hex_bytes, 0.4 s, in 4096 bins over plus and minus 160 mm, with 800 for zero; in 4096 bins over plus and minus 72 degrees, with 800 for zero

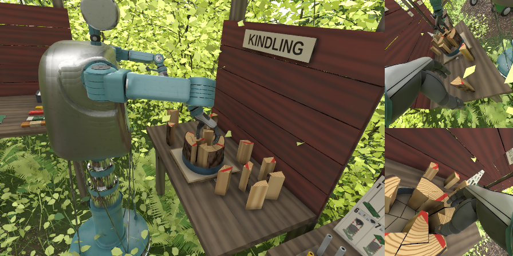R 111 510 885, -1 100 -2, 95 1 -30, 67, tips 15 6 125, 21 88 126, 4 88 126. L -141 454 1352, 0 100 0, -68 0 73, 74, tips 15 -2 124, 21 -92 126, 4 -91 126. Base. Camera 1487, 4 46 89, 100 -8 0

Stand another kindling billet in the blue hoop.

522D1980D80D814A664C18008008008008008008008008007745A0A9E8057F9B773A1800800800800800800800800800800800800
